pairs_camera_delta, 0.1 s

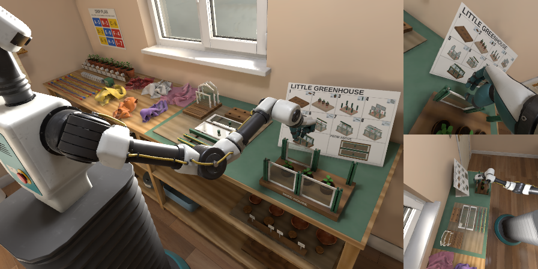R 384 7 1002, 23 74 63, 69 -58 43, 11, tips 15 34 124, 24 60 125, 6 61 125, -10 40 65, -22 39 59. Base. Camera 1555, -13 -81 -58

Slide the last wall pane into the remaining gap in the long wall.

position x=-17 y=-32 z=+21 rotation rx=+4.3 ry=+6.7 rz=+0.1 grip=-9 thumb thumb_x=+1 thumb_y=+3 thumb_z=-1 index index_x=-1 index_y=-1 index_z=+0 middle middle_x=+0 middle_y=-2 middle_z=+0 ring ring_x=+0 ring_y=+0 ring_z=-1 little little_x=+1 little_y=+0 little_z=-1 | base forward=+0 left=+0 turn_left=+0.0
